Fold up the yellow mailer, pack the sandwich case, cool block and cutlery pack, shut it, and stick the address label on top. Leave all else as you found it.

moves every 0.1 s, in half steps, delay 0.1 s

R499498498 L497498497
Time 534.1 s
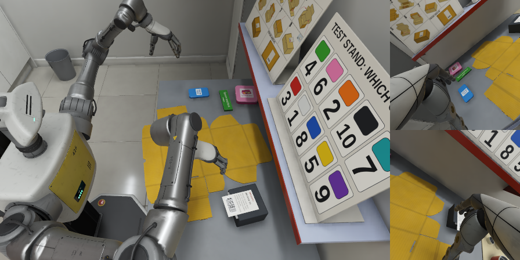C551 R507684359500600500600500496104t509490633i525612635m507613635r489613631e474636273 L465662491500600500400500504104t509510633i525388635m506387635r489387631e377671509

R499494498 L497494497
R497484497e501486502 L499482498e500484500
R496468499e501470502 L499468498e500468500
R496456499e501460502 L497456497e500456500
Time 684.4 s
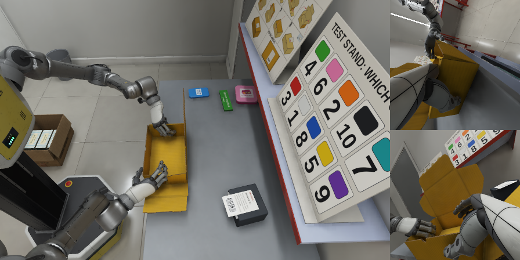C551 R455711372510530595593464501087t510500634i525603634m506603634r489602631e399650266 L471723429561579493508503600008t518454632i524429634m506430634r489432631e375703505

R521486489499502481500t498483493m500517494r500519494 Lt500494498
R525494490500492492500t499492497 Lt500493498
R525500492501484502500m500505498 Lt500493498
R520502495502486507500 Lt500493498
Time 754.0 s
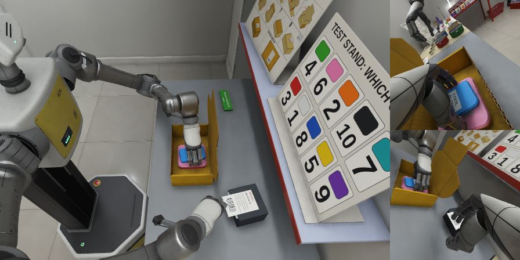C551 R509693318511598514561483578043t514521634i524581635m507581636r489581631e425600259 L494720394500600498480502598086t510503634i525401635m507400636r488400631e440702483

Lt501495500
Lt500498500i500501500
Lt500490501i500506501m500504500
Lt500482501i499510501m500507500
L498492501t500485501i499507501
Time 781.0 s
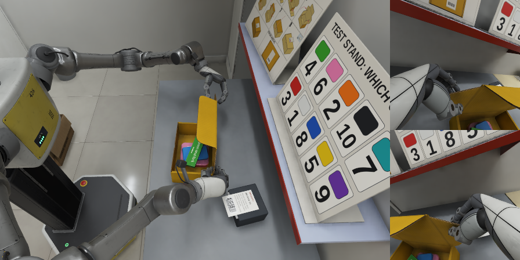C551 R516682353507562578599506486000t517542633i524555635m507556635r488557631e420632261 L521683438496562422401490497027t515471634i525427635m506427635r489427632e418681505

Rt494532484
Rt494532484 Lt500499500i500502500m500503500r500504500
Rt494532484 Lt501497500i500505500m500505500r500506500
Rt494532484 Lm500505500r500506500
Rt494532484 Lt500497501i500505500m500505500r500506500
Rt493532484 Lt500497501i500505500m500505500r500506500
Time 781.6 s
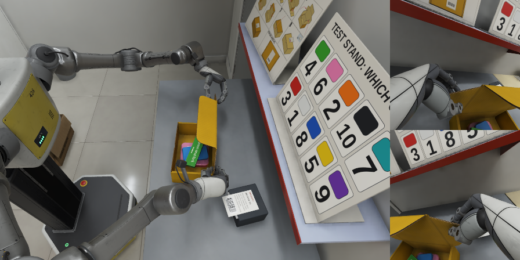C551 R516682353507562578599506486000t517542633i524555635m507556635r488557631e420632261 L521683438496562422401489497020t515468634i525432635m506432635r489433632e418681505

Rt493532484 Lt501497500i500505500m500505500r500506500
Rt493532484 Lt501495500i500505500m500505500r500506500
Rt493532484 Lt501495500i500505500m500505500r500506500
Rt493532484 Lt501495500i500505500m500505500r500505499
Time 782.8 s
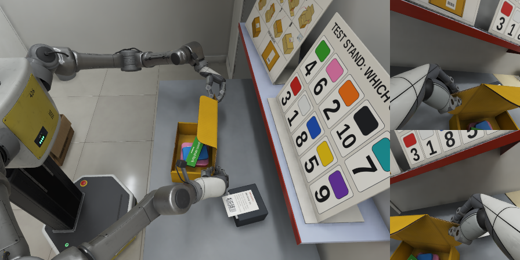C551 R516682353507562578599506486000t517542633i524555635m507556635r488557631e420632261 L521683437496562422401490497000t517458634i524445634m506444634r489444631e418681505

Rt492531484 Lt504466483
Rt492531484 Lt504466483
Rt492531484 Lt504466483
R498498500500504500500t492531484 L495498503502494500500t503466482
R502498500498516500500t492531484 L487498501502480499500t503466482
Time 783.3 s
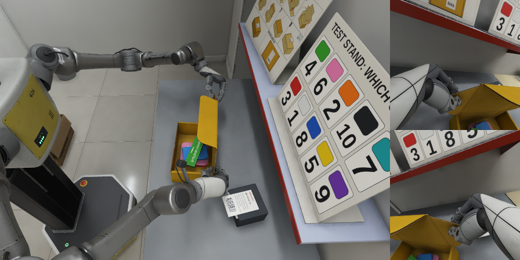C551 R516682353507562578599506486000t517542633i524555635m507556635r488556631e420632261 L521683437496562421401490497000t517458634i522445635m507444635r489444631e418681505

R502498500498526500500t492531484 L480498499502470499500t503466482
R502498499498528500500t492531485 L476498498500466498500t503466483
R500500500500528500500t492531485r501495498 L476500498501466496500t503466483
R491502502500530498500t492531485 L478500497503466497500t503466483
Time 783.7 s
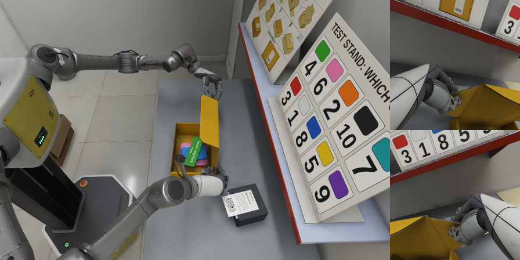C551 R517682353519564575596506471000t517542633i524554635m507556635r488558631e420638261 L518682437512563423403491478000t517457634i522445635m507444635r489444631e414686507

R481502501500530494500t492531485 L479500495503466497500t502466483
R479504503500528494500t492531485 L475502494501466494500t502466483
R476504504501528494500t492531485 L473504493500466494500t502466483i499518491
R476506504501530494500t492531485r500493497e511530513 L473504493500466494500t502466483
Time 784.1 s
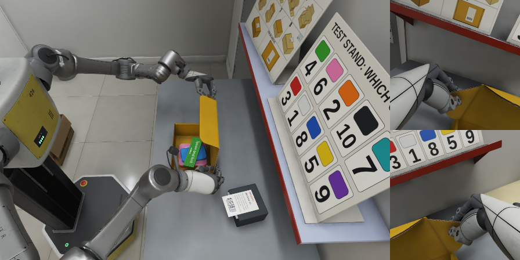C551 R515682353537563569587502451000t517542633i524554635m507556635r489559632e420646261 L515682437533563430411496454000t517458634i522445635m507444635r489443631e410695503

R478506507500530494500t492531485e519526521 L473506493501466494500t502466483m499511494
R479506509500530498500t492531485e520540526 L474506489501466494500t502466483r500507497
R481506512502530500500t492531485r500491496e522558535 L476506488501466496500t502466483i498517492
R482508514500530500500t492531485i497484492e525564541 L477506486500466500500t501466483
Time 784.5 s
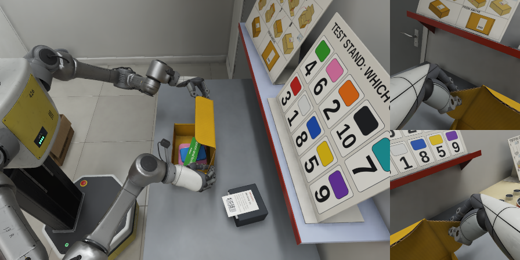C551 R511682354553561559575499434000t517541633i524553635m507557635r489560632e422652265 L510683436553561441425501433000t517458634i523445635m508444635r489442631e408703496

R482508516500530500500t492531485e527562548 L478506482500466502500t501466483i497516492
R483508518501530502500t492531485e527562554 L480506481500466502500t501466483i495514493m498512493
R487508517501526502500t492531485e524554551 L484504482500470502500t501466483i494512494
Rt492531485e514532533 L491504487500484502500t501466483i494513494r500508496
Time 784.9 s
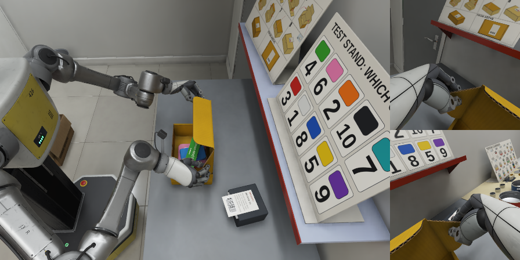C551 R508683356565560546559498419000t517541633i524553635m507557635r489560632e427665273 L506683434567560456445501417000t517458634i528445635m508444635r489442631e411708485

R499506506t492531485 Lt501467483i496516492
Rt492531485 Lt501467483
Rt492531485 Lt501467483r500507497
R496506509t491526488i498486493m499493497r500492496 L497504495t500471486i497513494m498510494r500506497
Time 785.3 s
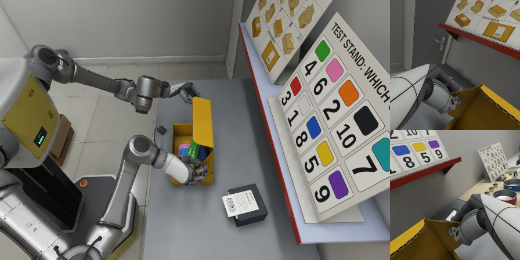C551 R507683357567560543554498416000t517542633i524554635m507557635r489560632e429668277 L504683432570560461451501413000t517457634i525445635m508444635r489443631e412709482

R485508519500502500500t492521491i498489495m500494498r500493497e503532521 L485506488500504500500t499476490i498510496m498509495
R476508529t492518493i497493497m500495498r500494497e503546530 L476508480500506500500t498480492i499508497m498508496r500505498
R471506534500500498500t493516494i495496498m500496498r500496498 L476506473500506498500t498483493i499507497m499507496r500503499
R474506537t493514496i498492497m499497499 L481506468501506496500t498484494m500506497r500501500
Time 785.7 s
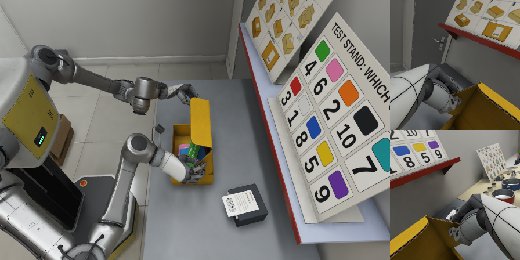C551 R504684359568560542553498416000t517542633i526555635m507556635r488558631e429673280 L502684430570559460450502414000t517458634i525443635m506444635r488445630e410710481

R480506540500498498500t494512496i498490496r500501500 L484510467501504494500t497486495i498507497m500505498r500499501
R482510537500498494500t494512496i497490496m500498499r500502501e504538534 L483514471501504488500t497487495
R481518528501498482500t494512496m500499500e485562527 L479522478501504480500t497488495e466524512
R476524523501496473500t494511496m500499499e469572515 L475530483501506473500t497489496e451528523
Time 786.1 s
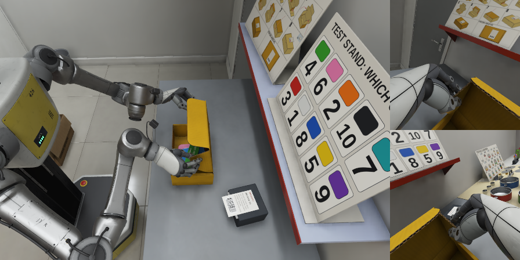C551 R500685365571557541552497415001t517541634i526560637m506556636r488556630e430679285 L498685426574554461450506414001t517458634i525438636m506442636r488446630e408713480

R473530518500494469500t494511496i498486495e457574506 L476534488499506471500t496490496e442530525
R474532514500494467500t494511496e450572502 L478536488499506471500t496490497
R474536512500494467500t495510497e446568501 L482538489501508471500t496490497
R478538513498494467500t495510497e444564500 L484540490502508469500t496490497
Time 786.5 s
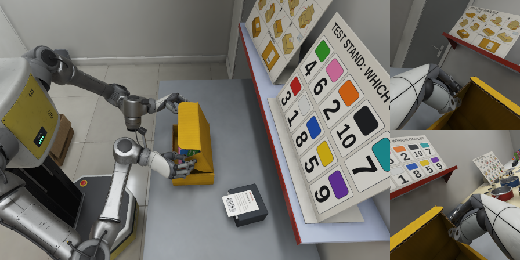C551 R494689366582540540549485414003t517541634i525563637m506558636r488557630e421694287 L493689425585537462453516413002t517458633i525438636m506442636r488446630e396719484

R479538511499494465500t495510497e444560502 L484540492502506469500t496490496
R479538509500494467500t495510496e444556502 L484538492501506471500t496490496
R480534507500492469500t495510496e448546501 L485534494501506473500t496490496
R484528506498492477500t495509496e459534500 L488528497501506480500t496490497
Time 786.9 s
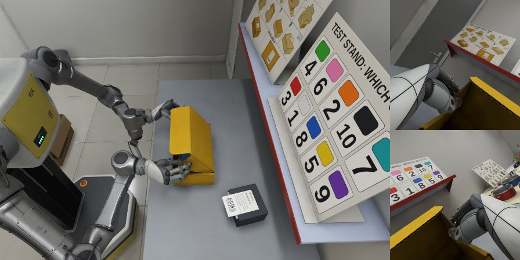C551 R490695366590519540544474414003t517541634i526563637m506558636r488557630e409708288 L489695425591517461458527414002t517458634i525438636m506442636r488446630e385724487

R490516506497494487500t495509497e478516498 L493516496t496490497
Rt495509497 Lt496489497
Rt495509497 Lt496489497m500506497
Rt495509497i497484494 Lt496489497
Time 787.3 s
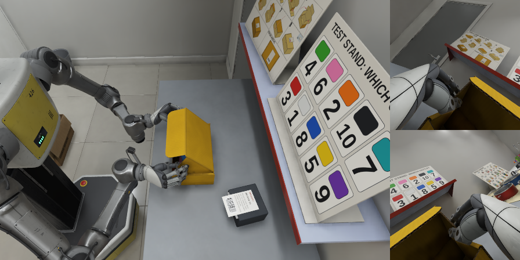C551 R488698365591508541541469414003t517541633i526563637m506558636r488557630e403712288 L488698426592508461460531414003t517459634i525438636m506442636r488446630e382725489

Rt495509497 Lt498493498i499507498m500504498
Rt495509497 Lt500499500i500501500m500501500
Rt496509497 Lt500501500i500499500m500499500
Rt496509497 Lr500499500
Rt496509497 Lt500501499i500501499m500500499r500498500
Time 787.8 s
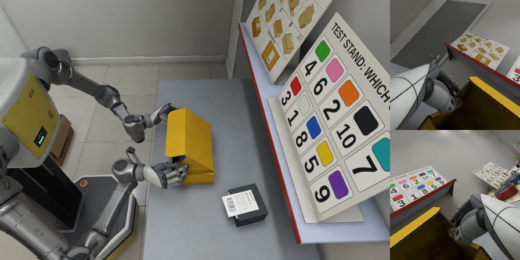C551 R488698365591508541541469415002t517541633i526562637m506557636r488557630e403712288 L487698425591508460460531414007t517461635i526435637m506440637r488446630e382725489

Rt496509497 Li500501499m500499499r500498500
Rt496509497 Lt499504499i500498499m499496499r500495500
Rt496509497i497484494 L502500499502502500500t499508500i499495499m500490500r500491500
Rt496509497 Lt498511501i499491499m500488500r500486501
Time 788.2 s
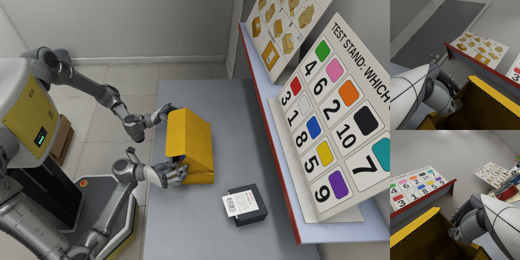C551 R488698366591508541542469415002t517541633i526562637m506557635r488557630e403712288 L488698425591508459459531414012t516463634i525433636m506438636r488442630e382725489

Rt496509497 Li499491499m501490500
Rt496509497m500499500 Lt499504500i499493498r500491501
Rt497509497m500496498 Li500499500r500495500
Rt497509497 L498500501i501502501
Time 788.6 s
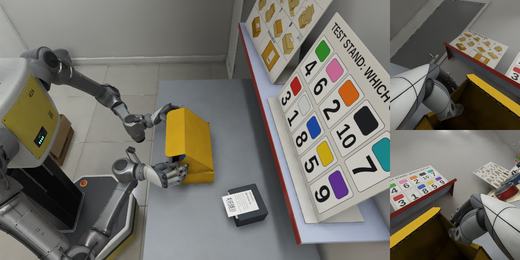C551 R488698366591509541542469415002t517540634i526561637m506556635r488557630e403713288 L488698425591509459458532415032t515473634i524423634m507426636r488427631e382724490

Rt497509497 Li501503501
Rt497510497 L492498500
Rt497510497m500498499 L473498499i500501500
Rt497510497 L457496499
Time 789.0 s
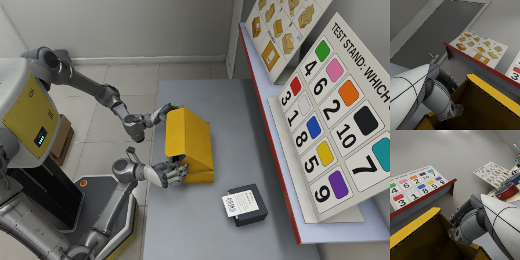C551 R488698366591509541542469415002t517540634i526560637m507555635r488557630e403712288 L487699425591509459458532415031t515473634i525425635m507426636r488426631e381724490

Rt497510497 L453494498
Rt497510497i496485494 L455492505
Rt498510497i496484494 L462486521e475496525
Rt498510497 L467480541e475486543
